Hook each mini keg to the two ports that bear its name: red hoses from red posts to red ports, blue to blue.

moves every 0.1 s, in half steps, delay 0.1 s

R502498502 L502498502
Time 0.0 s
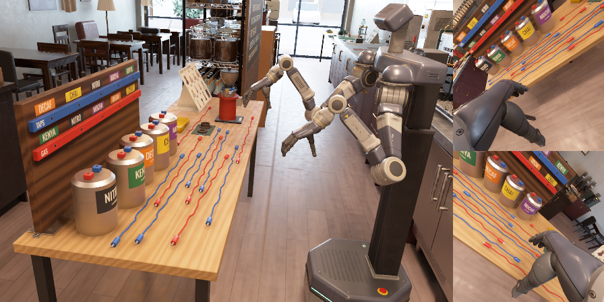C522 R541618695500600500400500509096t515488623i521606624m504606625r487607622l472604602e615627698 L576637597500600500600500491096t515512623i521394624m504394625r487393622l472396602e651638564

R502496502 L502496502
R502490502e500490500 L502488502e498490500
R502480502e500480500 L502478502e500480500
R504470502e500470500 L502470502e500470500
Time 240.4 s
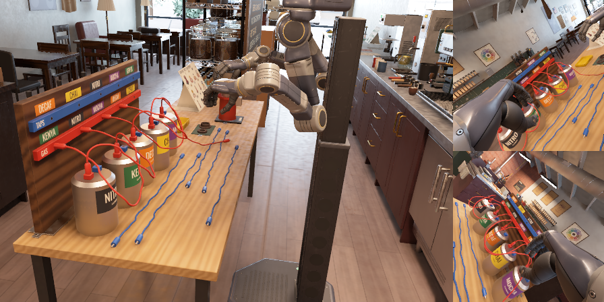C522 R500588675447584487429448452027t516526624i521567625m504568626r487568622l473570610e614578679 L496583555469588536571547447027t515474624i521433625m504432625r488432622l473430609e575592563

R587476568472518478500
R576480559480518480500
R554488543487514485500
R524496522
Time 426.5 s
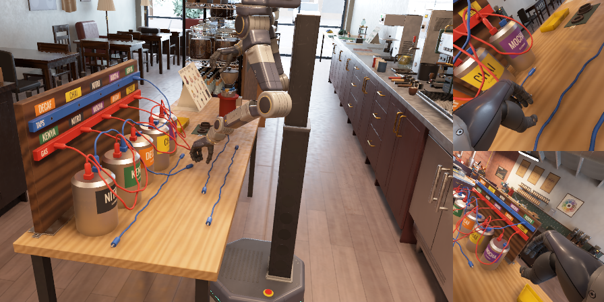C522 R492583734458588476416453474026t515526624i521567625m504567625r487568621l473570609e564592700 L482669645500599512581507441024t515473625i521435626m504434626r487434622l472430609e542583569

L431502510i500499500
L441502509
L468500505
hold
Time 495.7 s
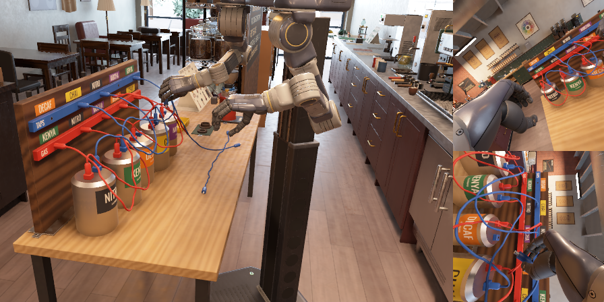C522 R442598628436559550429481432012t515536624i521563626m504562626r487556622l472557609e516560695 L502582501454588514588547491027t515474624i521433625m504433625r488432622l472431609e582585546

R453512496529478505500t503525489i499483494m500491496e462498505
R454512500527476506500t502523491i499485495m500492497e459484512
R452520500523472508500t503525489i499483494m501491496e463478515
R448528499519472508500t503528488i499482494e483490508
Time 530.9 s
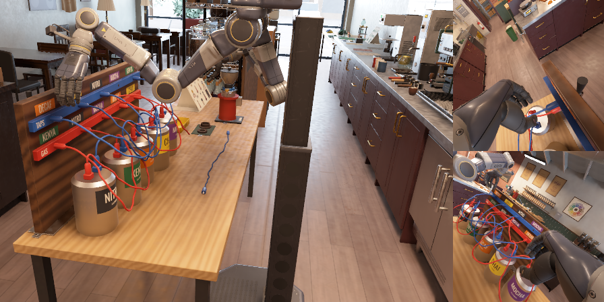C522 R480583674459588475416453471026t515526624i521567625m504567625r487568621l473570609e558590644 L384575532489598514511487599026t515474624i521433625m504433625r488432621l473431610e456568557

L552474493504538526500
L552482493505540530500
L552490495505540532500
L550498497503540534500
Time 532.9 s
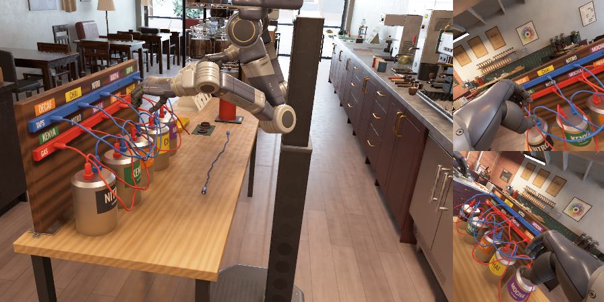C522 R480583674459588475416453471026t515526624i521567625m504567625r487568621l473570609e557590644 L443579537456583533586550489026t515474624i521433625m504433625r488432621l473431610e545589548

L565512512482552502500
L565512512484546501500
L561512510486536501500
L539508507492520501500
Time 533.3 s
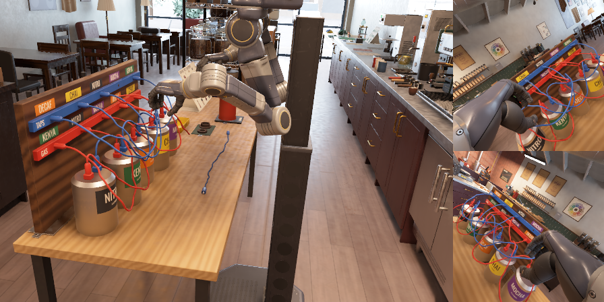C522 R480583674459588475416453471026t515526624i521567625m504567625r487568621l473570609e557590644 L455581539465587535576548456026t515474624i521433625m504433625r488432621l473431610e541591547

L512504503498508500500
hold
hold
L500500500
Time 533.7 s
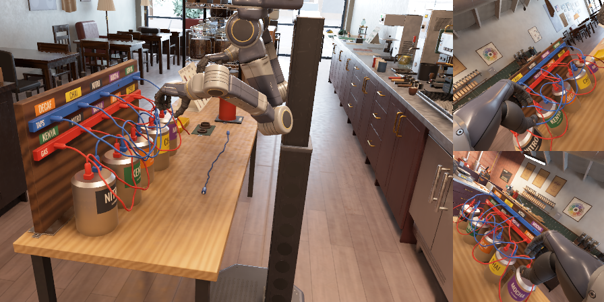C522 R480583674459588475416453471026t515526624i521567625m504567625r487568621l473570609e558590644 L460583540468588535571547447026t515474624i521433625m504433625r488432621l473431610e542590547

hold
B500498500
B499494500
B498487500
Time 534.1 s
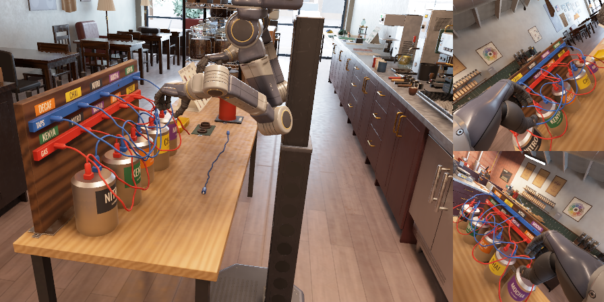C522 R480583674459588476416453471026t515526624i521567625m504567625r487568621l473570609e558590644 L460583540468588536571547447026t515474624i521433625m504433625r488432621l473431610e542590547

B497480500
B497474500
B496468501
B495462501
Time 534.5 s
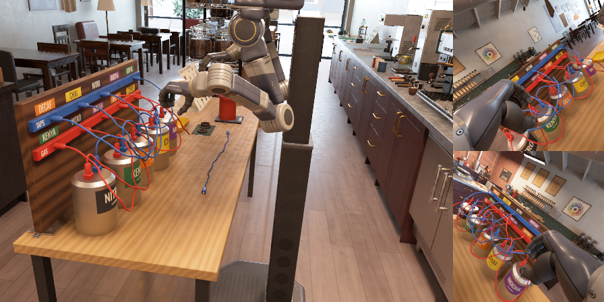C522 R483583684459588476416453471026t515526624i521567625m504567625r487568621l473570609e560590652 L463583549468588536571547448026t515474624i521433625m504433625r488432621l473431610e545590555

B494457500
B494452500
B493448500
B493444501
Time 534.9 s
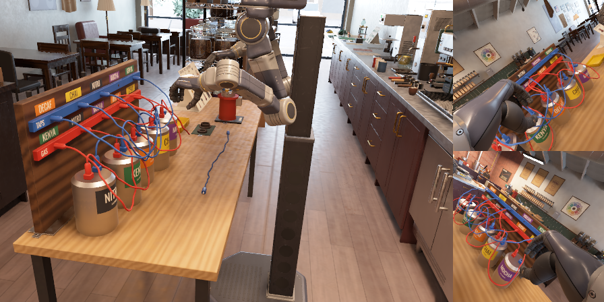C522 R488583703459588476416453471026t515526624i521567625m504567625r487568621l473570609e565590671 L469583568468588536571547448026t515474624i521433625m504433625r488432621l473431610e550590573

B493441501
B492438500
B491437500
B491436501
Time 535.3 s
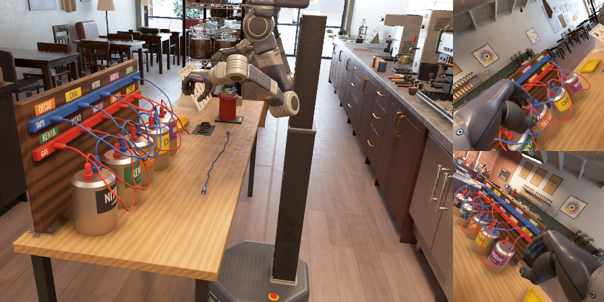C522 R495583730459588475416453471026t515526624i521567625m504567625r487568621l473570609e572590696 L476583595468588535571547448026t515474624i521433625m504433625r488432621l473431610e557590599

B492435501
B492435500
B492437500
B492439501
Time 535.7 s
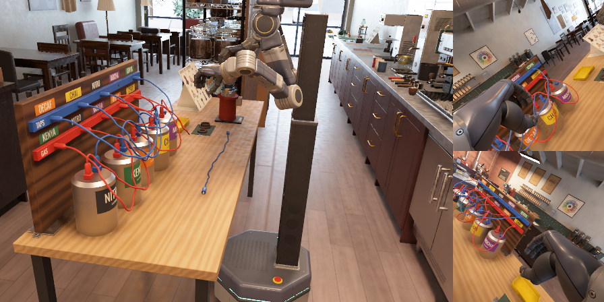C522 R502583754459588475417453471026t515526624i521567625m504567625r487568621l473570609e580590725 L484583620468588535571547448026t515474624i521433625m504433625r488432621l473431610e565590627

B492440501
B492443500
B493447500
B494452500
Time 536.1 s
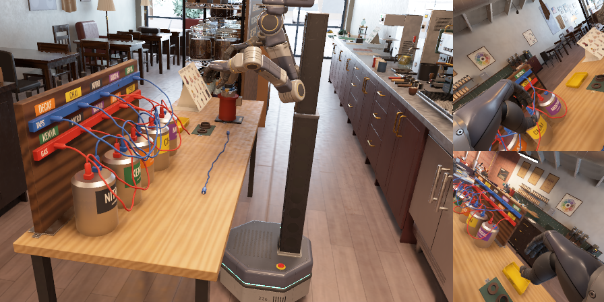C522 R510583784459588475417453471026t515526624i521567625m504567625r487568621l473570609e587590751 L492583649468588535571547448026t515474624i521433625m504433625r488432621l473431610e573590653

B495456501
B495461501
B495467500
B496473500
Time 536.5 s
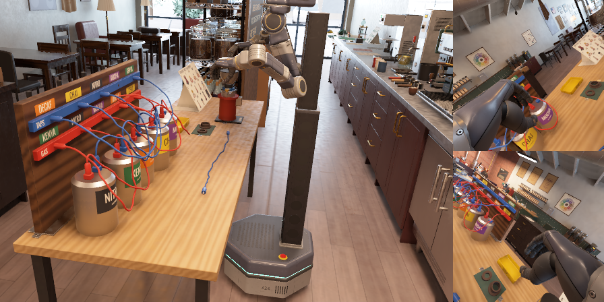C522 R515583802459588475417453471026t515526624i521567625m504567625r487568621l473570609e593590770 L497583668468588535571547448026t515474624i521433625m504433625r488432621l473431610e578590673

B497479500
B498485500
B499492500
hold
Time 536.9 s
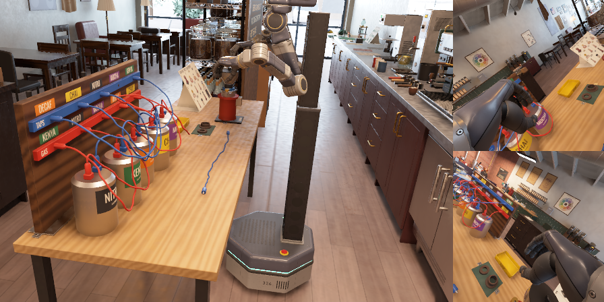C522 R518583810459588475417453471026t515526624i521567625m504567625r487568621l473570609e596590780 L500582675468588535571547448026t515474624i521433625m504433625r488432621l473431610e581590682

hold
hold
hold
hold
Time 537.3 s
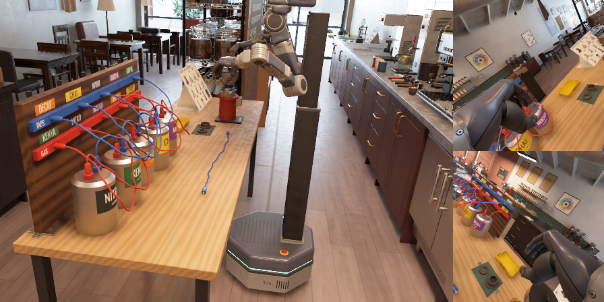C522 R518583810459588475417453471026t515526624i521567625m504567625r487568621l473570609e596590780 L499583675468588535571547448026t515474624i521433625m504433625r488432621l473431610e581590683

hold
L500528542500500476500r500503500l500502500
L499556580498500454500t500491498i500505499m500502499
L498562591494498452500t500498500i500503500m500502500
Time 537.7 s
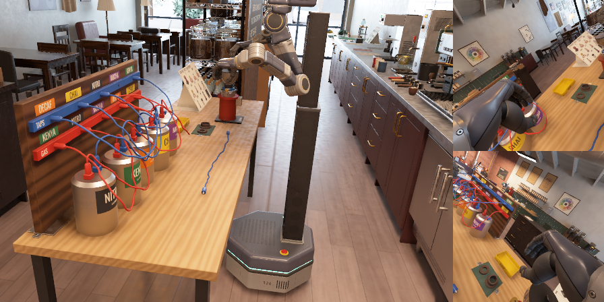C522 R518583810459588475417453471026t515526624i521567625m504567625r487568621l473570609e596590780 L500587682479591535577538448026t515474624i521433625m504433625r488433621l473432610e583589682

L496558587492496457500t501492498i500505499m500502500
L496554583489496465500t502482494i500510497m500505499
L495550579487494473500t500498500i500501500m499500500
L495548577486492477500t500494498i500504499m500502499
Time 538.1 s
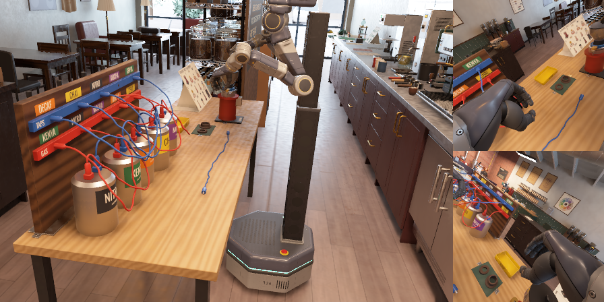C522 R518583810459588475417453471026t515526624i521567625m504567625r487568621l473570609e596590781 L500600700507596528585508448005t517459620i521442623m504437624r488435621l473433610e586588675

L497550577484492481500t498513504i500493502m500498501
L499552578483490488500t499510503
L501554582483486491500
L506556584486484495500
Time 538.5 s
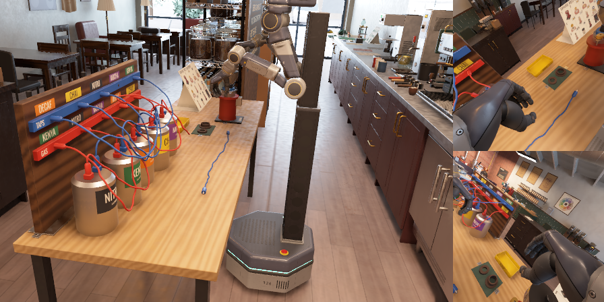C522 R518583810459588475417453471026t515526624i521567625m504567625r487568621l473570609e596590781 L499612718519597517589491455019t515469624i521436625m504435625r488435621l473433610e579590669

L507560582490484497500
L511560579494482499500
L513560579496480502500
L517558575498480504500
